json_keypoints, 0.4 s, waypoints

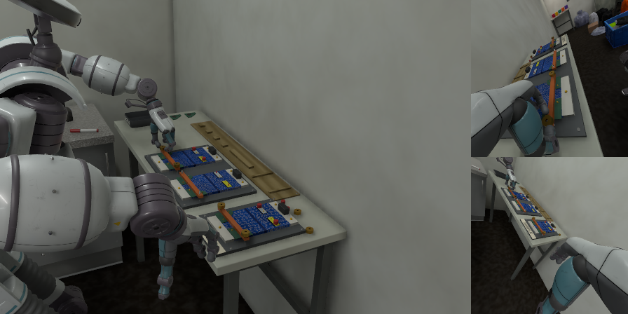R 296 -532 195, 0 0 -100, 83 56 1, 119, tips 21 -14 152, 30 130 154, 6 130 155. L 543 443 22, -2 1 -100, -41 91 1, 14, tips 25 -33 133, 26 -83 135, 9 -53 89. Base. Camera 41 -1286 824, 39 82 -42, 91 -42 2
{"right": {"points": [295.2, -532.1, 315.3, 238.3, -570.8, 195.0, 353.1, -492.4, 195.7], "thumb": [21.3, -13.6, 151.9], "index": [29.9, 129.6, 153.6], "middle": [5.8, 130.3, 154.5]}, "left": {"points": [544.8, 442.0, 142.4, 536.0, 458.8, 22.7, 550.0, 427.4, 22.2], "thumb": [25.0, -33.2, 133.0], "index": [25.8, -82.6, 135.1], "middle": [9.0, -53.3, 88.5]}, "base": [0.0, 0.0, 0.000]}

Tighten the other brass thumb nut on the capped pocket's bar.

{"right": {"points": [296.4, -532.3, 315.1, 239.4, -571.0, 194.8, 354.2, -492.7, 195.4], "thumb": [21.2, -13.5, 151.9], "index": [30.0, 129.5, 153.6], "middle": [5.7, 130.2, 154.5]}, "left": {"points": [542.9, 444.7, 142.3, 529.4, 456.2, 22.4, 555.9, 434.8, 22.2], "thumb": [24.6, -33.7, 132.9], "index": [25.8, -82.8, 135.2], "middle": [8.0, -54.1, 92.5]}}
